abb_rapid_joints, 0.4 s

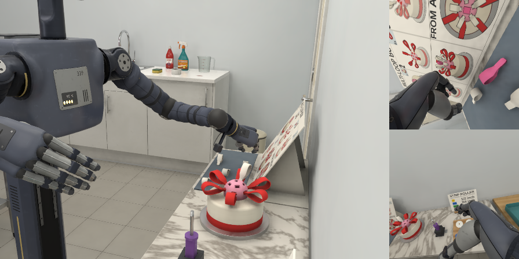R joints 50 97 -48 111 130 -39 22, 479 -342 321, 7 76 -64, 100 -9 0, 96, tips 15 -12 123, 21 106 124, 4 106 125, -13 107 122, -28 104 102. L joints 12 52 -19 107 -1 -88 20, 485 512 77, -18 69 -70, -97 -23 3, 13, tips 15 -27 125, 15 -66 126, 7 -44 74, -10 -40 66, -21 -39 59. Torso joints 702. Base. Camera 928 -715 545, -47 84 -29, 87 49 2
T_ROB_R: MoveAbsJ [49.7,97.5,-47.7,111.1,130.2,-39.0,21.5], vmax, fine, tool0;
T_ROB_R: g_MoveTo 96.0;
T_ROB_R: Set_thumb [15.0,-12.1,123.0];
T_ROB_R: Set_index [21.1,105.7,124.2];
T_ROB_R: Set_middle [4.0,106.4,125.3];
T_ROB_R: Set_ring [-12.5,106.7,121.6];
T_ROB_R: Set_little [-28.1,104.4,102.2];
T_ROB_L: MoveAbsJ [11.7,52.1,-19.1,107.2,-0.9,-88.3,19.7], vmax, fine, tool0;
T_ROB_L: g_MoveTo 12.5;
T_ROB_L: Set_thumb [14.7,-27.2,124.5];
T_ROB_L: Set_index [15.0,-66.0,126.0];
T_ROB_L: Set_middle [6.6,-43.6,74.1];
T_ROB_L: Set_ring [-9.6,-40.5,66.0];
T_ROB_L: Set_little [-21.1,-39.1,59.3];
Set_torso [701.8];
Set_base [0.0,0.0,0.0];

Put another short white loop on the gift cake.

T_ROB_R: Set_thumb [14.9,-12.0,123.1];
T_ROB_R: Set_index [21.1,105.6,124.3];
T_ROB_R: Set_middle [3.9,106.3,125.3];
T_ROB_R: Set_ring [-12.6,106.7,121.6];
T_ROB_L: MoveAbsJ [7.9,51.7,-18.8,105.1,-3.5,-84.2,23.5], vmax, fine, tool0;
T_ROB_L: Set_thumb [14.4,-27.4,124.5];
T_ROB_L: Set_index [14.9,-65.8,125.9];
T_ROB_L: Set_middle [6.6,-43.6,74.3];
T_ROB_L: Set_ring [-9.7,-40.7,65.2];
T_ROB_L: Set_little [-21.3,-39.6,58.9];
Set_base [0.0,0.1,0.0];
